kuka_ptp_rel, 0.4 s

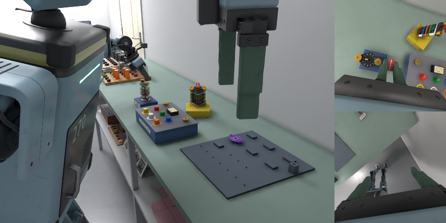R joints -1 139 35 99 137 -91 32, 397 -312 442, 0 0 -100, 0 -100 0, 110. L joints 106 131 -94 103 -88 57 -4, 186 736 178, 46 20 -86, 42 -91 1, 15. Torso joints 486. Base. Camera 325 -639 547, -3 93 -37, 100 2 -4

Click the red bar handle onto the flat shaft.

R: PTP_REL {A1 0.42, A2 -0.07, A3 0.09, A4 -0.05, A5 0.05, A6 -0.25, A7 0.01}
L: PTP_REL {A1 1.62, A2 1.12, A3 0.64, A4 -10.16, A5 5.94, A6 2.70, A7 -12.90}
L: GRIP(8.2)
SET_torso({t1 -1.3})
